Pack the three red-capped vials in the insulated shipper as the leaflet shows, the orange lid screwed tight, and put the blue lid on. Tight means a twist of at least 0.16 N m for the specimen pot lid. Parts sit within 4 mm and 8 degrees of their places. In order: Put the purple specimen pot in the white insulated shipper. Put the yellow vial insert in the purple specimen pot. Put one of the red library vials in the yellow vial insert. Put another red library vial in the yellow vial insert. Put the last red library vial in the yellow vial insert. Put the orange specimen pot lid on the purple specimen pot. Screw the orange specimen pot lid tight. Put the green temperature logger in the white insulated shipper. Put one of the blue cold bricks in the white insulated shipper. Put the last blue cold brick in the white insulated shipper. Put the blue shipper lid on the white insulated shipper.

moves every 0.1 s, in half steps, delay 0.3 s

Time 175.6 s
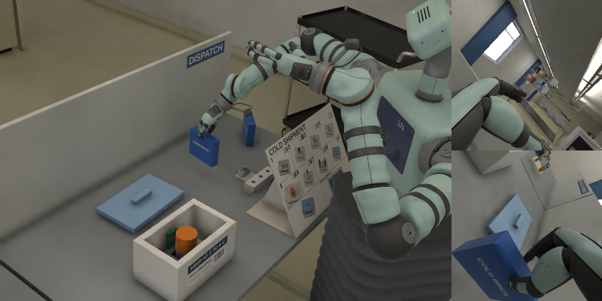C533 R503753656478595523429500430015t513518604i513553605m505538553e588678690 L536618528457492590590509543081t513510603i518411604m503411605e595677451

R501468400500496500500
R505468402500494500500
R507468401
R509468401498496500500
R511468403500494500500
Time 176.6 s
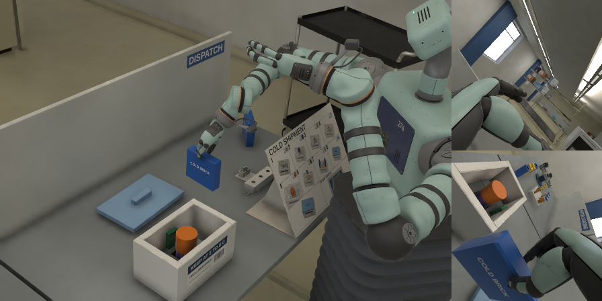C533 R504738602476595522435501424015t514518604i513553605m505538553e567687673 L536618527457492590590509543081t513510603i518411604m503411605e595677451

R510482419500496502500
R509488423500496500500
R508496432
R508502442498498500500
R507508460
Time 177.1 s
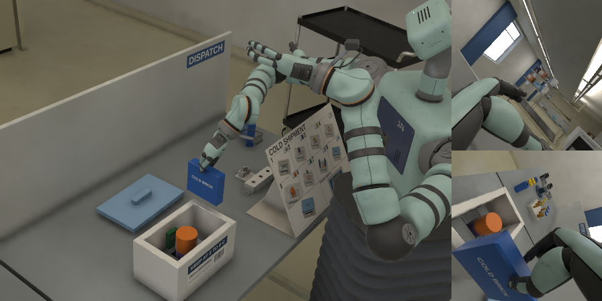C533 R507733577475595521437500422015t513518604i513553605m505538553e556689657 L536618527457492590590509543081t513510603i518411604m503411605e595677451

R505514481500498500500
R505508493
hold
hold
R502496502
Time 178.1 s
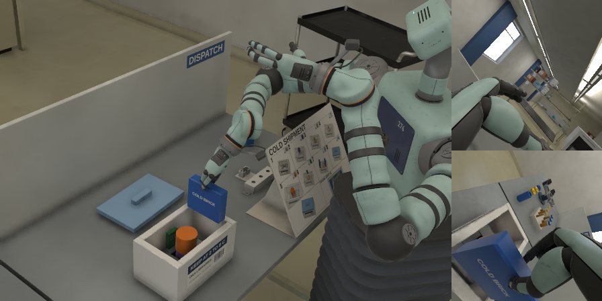C533 R508737564475595520439500421015t513518604i513553605m505538553e552693645 L536618527457492590590509543081t513510603i518411604m503411605e595677451

R499544494507500495500
R497556492509500492500
R497558492509500492500
R497554494509500494500
R499540496508500497500
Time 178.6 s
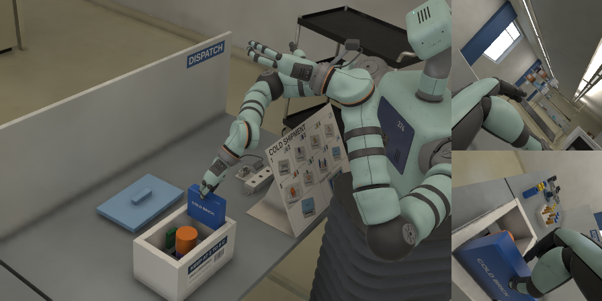C533 R507746563478595523439505421015t512518604i513553605m505538553e552697642 L536618527457492590590509543081t513510603i518411604m503411605e595677451

R504528499
R504522501
R505520503
R504518501
R502516502
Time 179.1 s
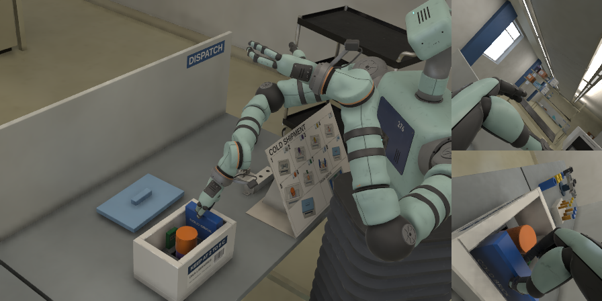C533 R506761562482594530439513422015t512518604i513553605m505538553e553703636 L536618527457492590590509543081t513510603i518411604m503411605e595677451

R502508502
hold
hold
hold
hold
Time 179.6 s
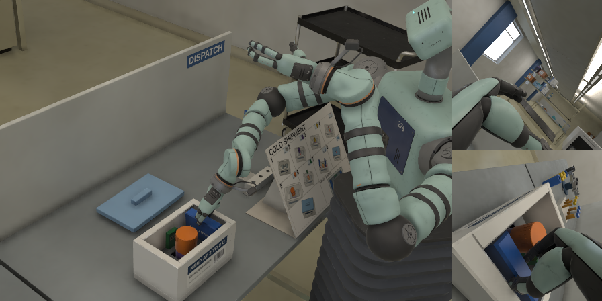C533 R507767563482594530439513422015t512518604i513553605m505538553e554706635 L536618527457492590590509543081t513510603i518411604m503411605e595677451

R502496500t502523493i504479491
R500496498t500508499i501493498
Rt500499500i500501500
R500496498t500499500
R499492496t500499499i500502500
R499484496t500500499i500503500
R497476496t500498499i500507500m500500501
R497472494t501500500i500507500m500499505
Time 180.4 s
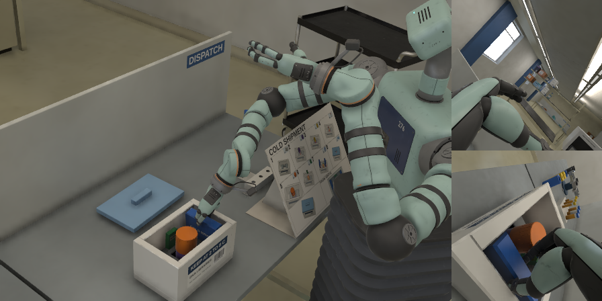C533 R506766562482594530439513422018t512515605i513554605m505538553e554706635 L536618527457492590590509543081t513510603i518411604m503411605e595677451

R499470496t500501500m500500506
R502472498i500503500m500500505
R502480500t500502500m500500505
hold
Rt500501500m500500503
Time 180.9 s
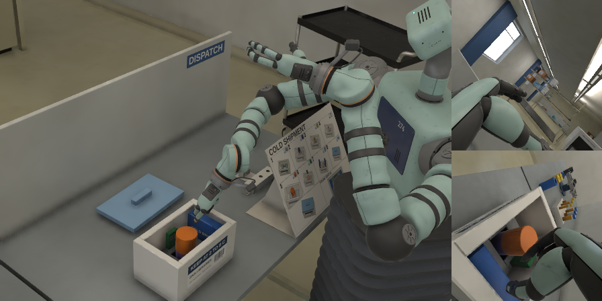C533 R505761561482594530439513422024t513513604i513561605m505537557e553704634 L536618527457492590590509543081t513510603i518411604m503411605e595677451

hold
hold
hold
R501498504
hold
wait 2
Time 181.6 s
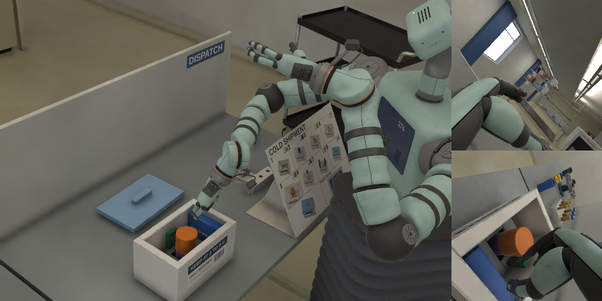C533 R505759560482594530439513422022t513515604i513563605m505537562e552703634 L536618527457492590590509543081t513510603i518411604m503411605e595677451

R498486514500502500500t500494500i500507500
R494478534498504500500
R486478561496506499500
R480484585496510499500t500497500
R476492597494512499500e518482566
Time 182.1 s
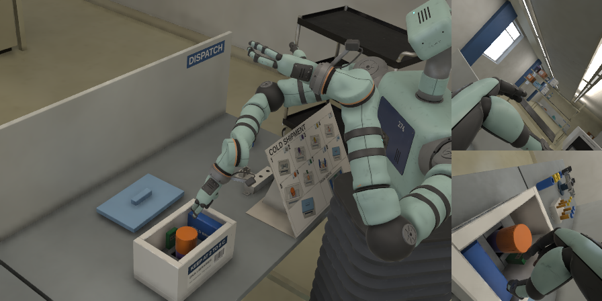C533 R505757563482594530438513423026t513513604i513566605m505537562e552702636 L536618527457492590590509543081t513510603i518411604m503411605e595677451

R473496604494512499500
R473500604496512499500
R475502602496512501500
R479502601494514501500
R485502602494514499500
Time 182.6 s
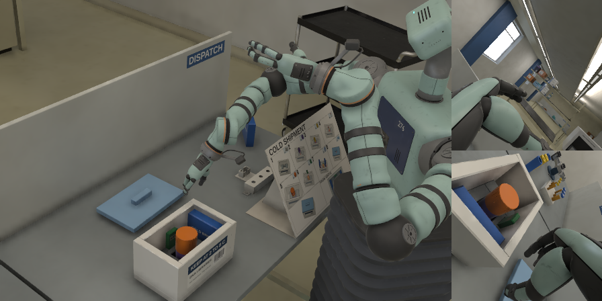C533 R497755588486596526431510428032t512509604i513570605m505537562e556698653 L536618527457492590590509543081t513510603i518411604m503411605e595677451

R494502605496514499500
R504502605496514499500
R514502605494514499500
R522502602494514501500
R528504601494514501500
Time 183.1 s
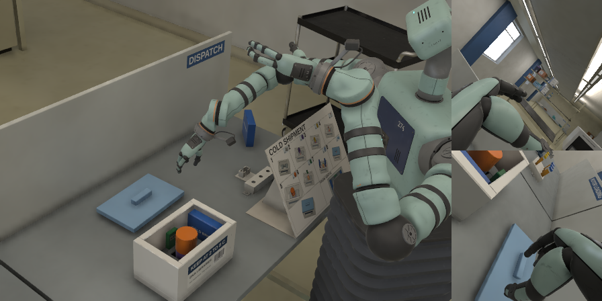C533 R492757616490597523422507438032t512509604i513570605m505537562e565694669 L536618527457492590590509543081t513510603i518411604m503411605e595677451

R534504600494514499500
R539502597494514499500
R543502594494514499500
R547502593496514499500
R551502593496514499500
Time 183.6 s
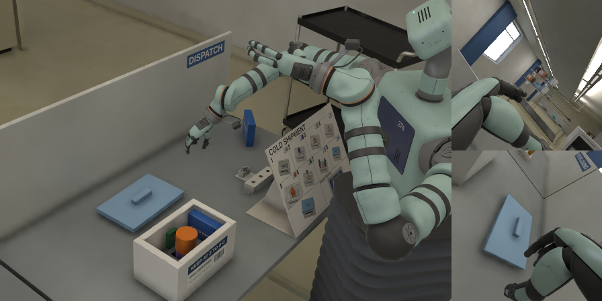C533 R499758645493598518414503448032t512509604i513570605m505537562e579688683 L536618528457492590590509543081t513510603i518411604m503411605e595677451

R553504592494514499500
R554504590494514499500
R556502588496514499500
R558502587496514499500
R557502585494512499500
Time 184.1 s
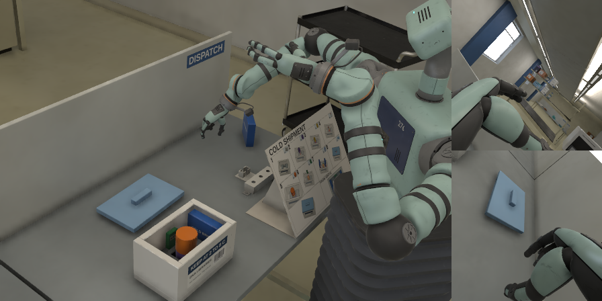C533 R511760672496599512408501460032t512509604i513570605m505537562e593678692 L536618528457492590590509543081t513510603i518411604m503411605e595677451

R555502584494512499500
R553502582496512499500
R552504578496512499500
R551506574494512499500e548524510
R549504573496512501500e555540511
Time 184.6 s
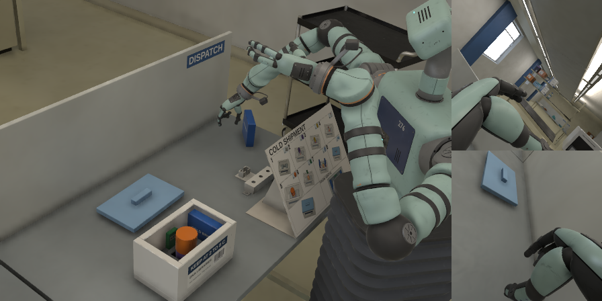C533 R526762696498600507404500472032t512509604i513570605m505537562e604671696 L536618528457492590590509543081t513510603i518411604m503411605e595677451

R549504571496510501500e550544510
R546502567496510501500e543544505
R541506562496510501500e536546500
R538504556498510498500e530544497
R529506540498508498500e518540497
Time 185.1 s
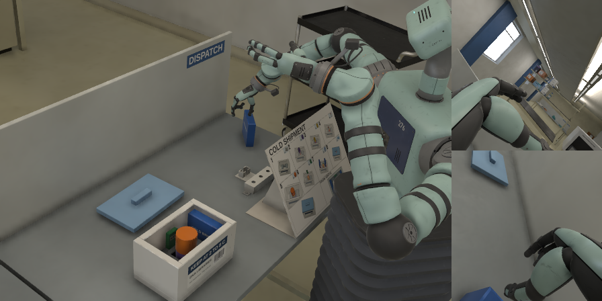C533 R539764718499600502402499482032t512509604i513570605m505537562e617679699 L536618528457492590590509543081t513510603i518411604m503411605e595677451

R519504525e510530496
R508500511e504516497
Re504506497
hold
hold
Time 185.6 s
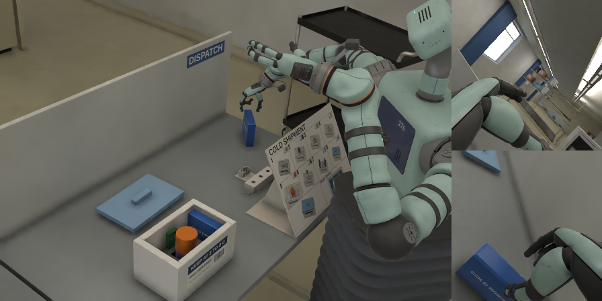C533 R546766730500600499401500489032t512509604i513570605m505537562e624690699 L536618528457492590590509543081t513510603i518411604m503411605e595677451

hold
hold
R502496498
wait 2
R501506496t500506500i500495500
R501516494
R501522496i500495500
R502526498t501507500i501493500
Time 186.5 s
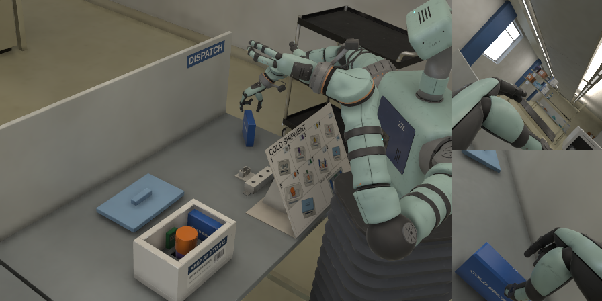C533 R546766730500600500401500489032t512509604i513570605m505537562e624691699 L536618528457492590590509543081t513510603i518411604m503411605e595677451

R504522497t500501500i500499500
R504514497t501508499i501492499
R502506498t500498500i500502500
hold
Ri499504501
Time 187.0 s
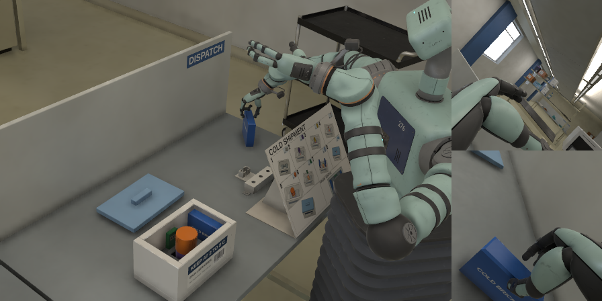C533 R546773729500600500401500489021t513516604i513562605m505537562e623696697 L536618528457492590590509543081t513510603i518411604m503411605e595677451

hold
Rt500502500i500498500
R502496498500502500500t500505501i500494500
Rt500505500
Rt500499500i500495500
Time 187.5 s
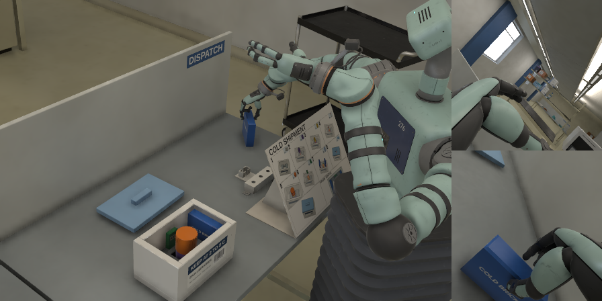C533 R546774729500600500401500489023t513514604i513564606m505537562e622698697 L536618528457492590590509543081t513510603i518411604m503411605e595677451

Rt500498500i500494500
Ri500494500
Ri500494500
Rt500503500i500498500
Rt501514497i502488496m500500499
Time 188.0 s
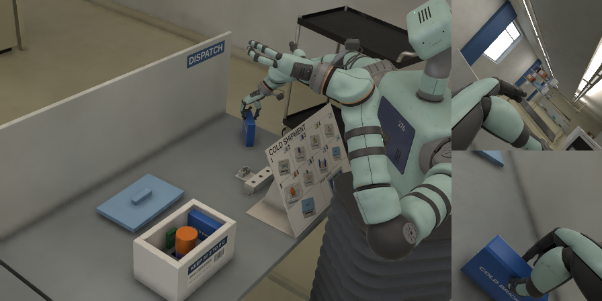C533 R546774729500600500401500490018t513515605i513556606m505537562e622697697 L536618528457492590590509543081t513510603i518411604m503411605e595677451

Rt502525493i504478491m500500497
R504494499t503532489i505472486
R502480498m500500497
R502466498t503531489i503471485m500500497
R502462498
R504464497m500500497
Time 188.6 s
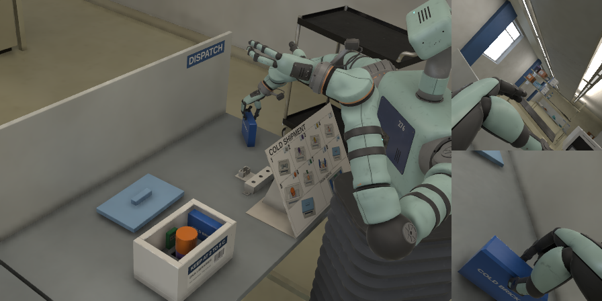C533 R546774729500600500401500490015t512518604i515553606m505537559e622697697 L536618528457492590590509543081t513510603i518411604m503411605e595677451

R504476497
R502488498
Rt504531489m500500498
hold
B501500501
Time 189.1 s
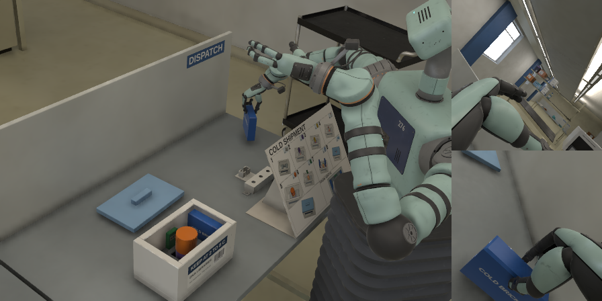C533 R546767729500600500401500490015t512518604i513553606m506537556e624691699 L536618527457492590590509543081t513510603i518411604m503411605e595677451

Rm500501498 B508504510
B520512526
B532520542
B540524552
B543526556
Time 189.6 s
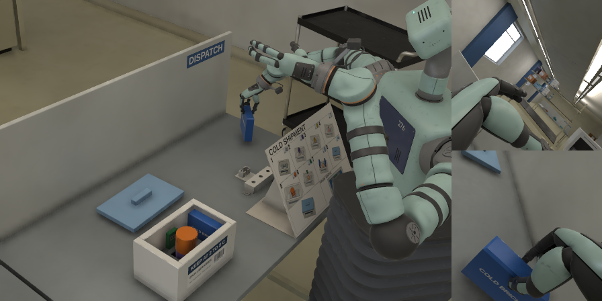C533 R541767726499600499401499487015t513518605i513553605m506538553e621691697 L537617525455492589589510545081t513510603i518411604m503411605e595677450

B540524551
B531519540
B518511524
hold
hold
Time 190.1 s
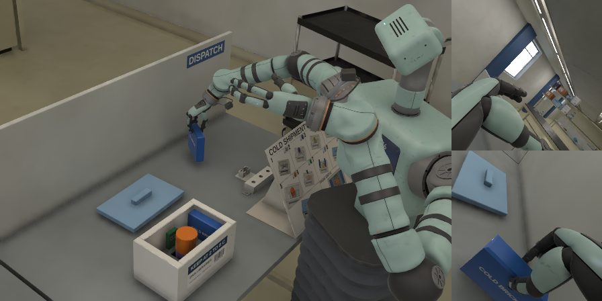C533 R492767682501600501405501469015t513518605i513553605m506538552e580691674 L525619482439492579578508562081t513510603i518411604m503411605e601678425

hold
hold
hold
hold
hold
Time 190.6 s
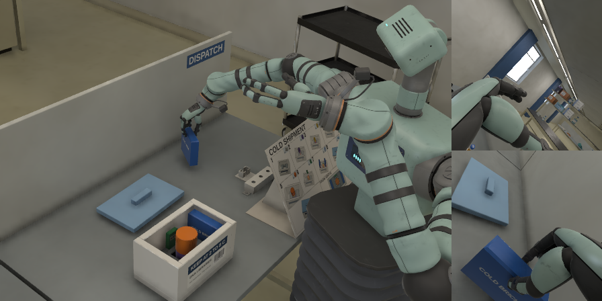C533 R490767680499600499406499466015t513518605i513553605m506538552e573692668 L530616483437492577577510563081t513510603i518411604m503411605e603677420

hold
hold
hold
R498480488500498500500 L504498501
R489464470
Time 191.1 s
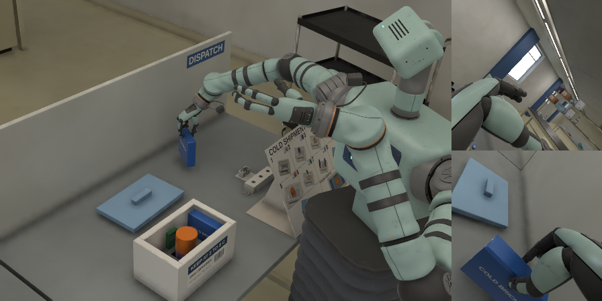C533 R488767678500600500406500466015t513518605i513553605m506538552e572691667 L527618479437492577577509564081t513510603i518411604m503411605e603677420

R480456445500494500500
R472456424500490500500 L502498489
R466458412500490500500
R466462409500490500500
R465464407498490500500
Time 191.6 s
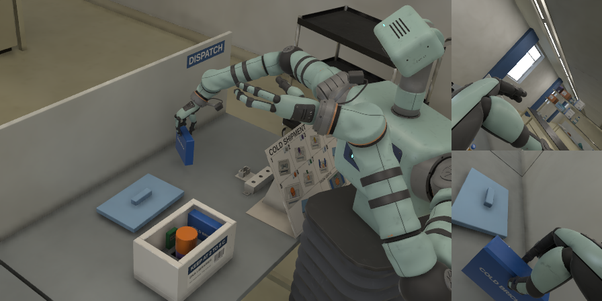C533 R485761670500600500407500463015t513518605i513553605m506538552e571686668 L528618481437492577577509564081t513510603i518411604m503411605e603677420

R467466406498490500500e458468483
R473466403500488502500e456472481
R481466400500488502500e467478483
R486466397498488500500e467490483
R490464398500488500500
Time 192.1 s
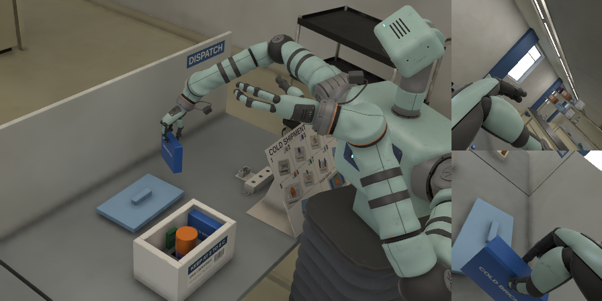C533 R476752644500600500411500454015t513518605i513553605m506538552e561675665 L527618481437492577577509564081t513510603i518411604m503411605e603677420

R496464397500488500500
R501466398498490500500
R505466398498490500500
R506464397498488500500
R508466397498488500500
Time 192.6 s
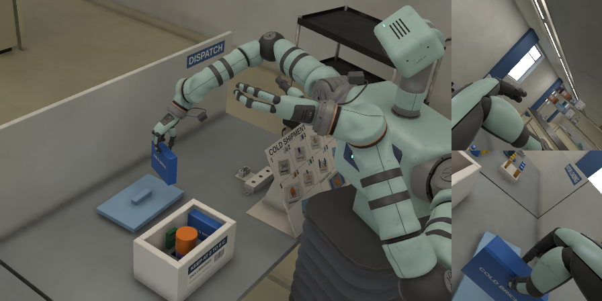C533 R473744616500600500417500444015t513518605i513553605m506538552e552672660 L527618480437492577577509564081t513510603i518411604m503411605e603677420

R510466397500488500500
R513466398500488500500
R515466398498488500500
R515468400498488500500
R515470402498490500500
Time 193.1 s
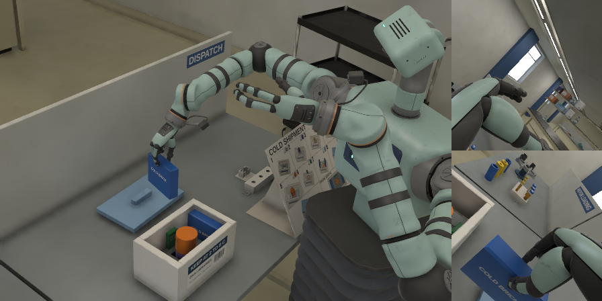C533 R475736587500600500424500435015t513518605i513553605m506538552e544679655 L527618480437492577577509564081t513510603i518411604m503411605e603677420

R516472404500490500500
R514476406500490500500
R515480410498490500500
R514486414498490500500
R514492418500490500500
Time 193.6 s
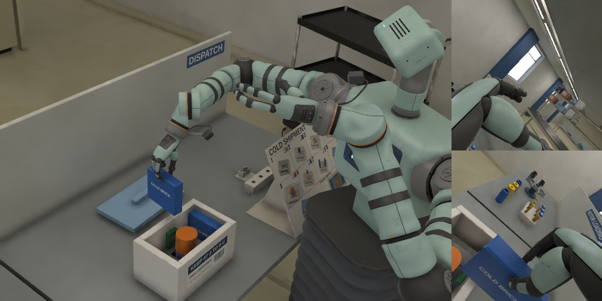C533 R478730560500600500431500428015t513518605i513553605m506538552e532687643 L527618480437492577577509564081t513510603i518411604m503411605e603677420

R513500423500490500500
R511514435498492500500
R510526450
R507528470500498502500
R504522489500498502500
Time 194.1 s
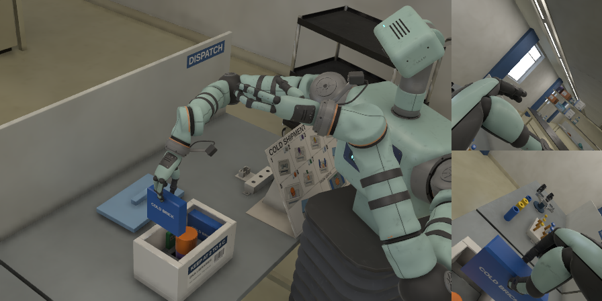C533 R482729537500600500438500422015t513518605i513553605m506538552e522693626 L528618480437492577577509564081t513510603i518411604m503411605e603677420

R504510497
R504500501
hold
hold
R501504494
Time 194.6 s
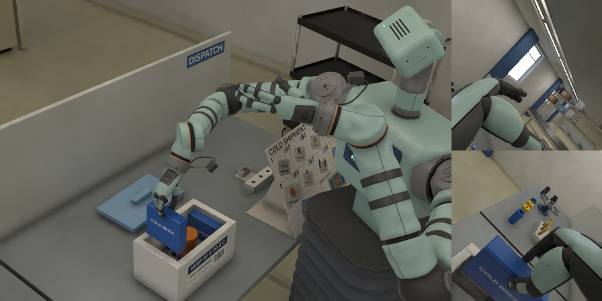C533 R482736531500600500439500420015t513518605i513553605m506538552e521698619 L528618480437492577577509564081t513510603i518411604m503411605e603677420

R500514490500498500500
R501522496498498502500
R504528501497500505500
R507538505493500505500
R510550508489500508500
